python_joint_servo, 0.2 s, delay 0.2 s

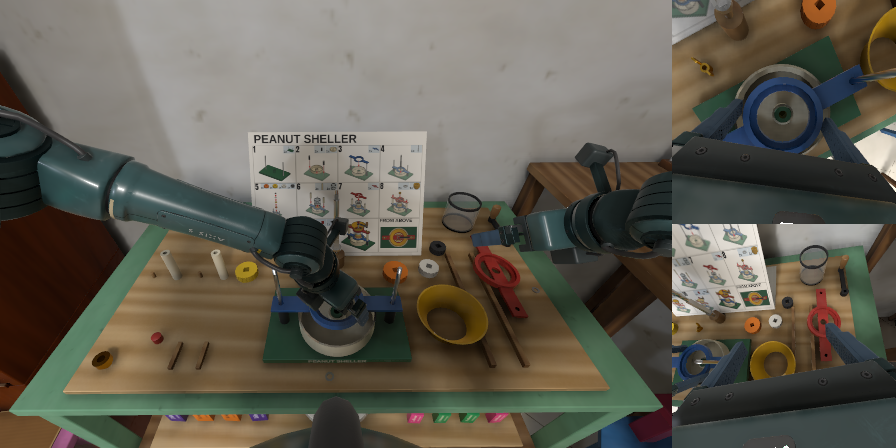R joints 92 81 -92 132 -120 59 49, 461 -285 235, 67 13 -73, 19 -98 0, 110. L joints 99 18 -119 108 -108 51 58, 436 -1 93, 26 -22 -94, -64 -77 0, 110. Torso joints 371. Base. Head 0 40. Camera 114 0 549, 77 0 -64, 0 -100 0
right.servo_j([1.603, 1.416, -1.599, 2.306, -2.101, 1.025, 0.857])
right.gripper.move(0.110)
left.servo_j([1.732, 0.321, -2.072, 1.884, -1.890, 0.885, 1.009])
left.gripper.move(0.110)
torso.move(0.371)
base.move(0.000, 0.000, 0.000)
head.move(0.001, 0.698)

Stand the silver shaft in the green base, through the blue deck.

right.servo_j([1.603, 1.417, -1.598, 2.307, -2.101, 1.025, 0.857])
left.servo_j([1.757, 0.340, -2.059, 1.913, -1.870, 0.901, 1.006])
head.move(0.002, 0.699)
